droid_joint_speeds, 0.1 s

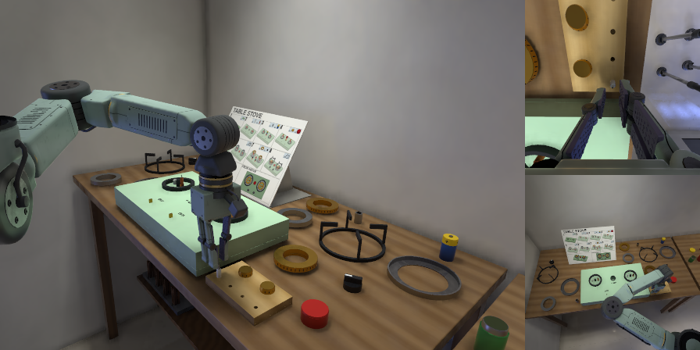R joints -50 103 86 131 78 85 21, 568 -103 69, 0 0 -100, -98 21 0, 20. Torso joints 620. Base. Camera 121 -551 445, 76 57 -31, 61 -79 3

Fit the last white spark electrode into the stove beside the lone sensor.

[0.02, -0.05, 0.14, 0.02, 0.13, -0.07, -0.02, 0.83, 0.000, 0.000, 0.000, 0.00]
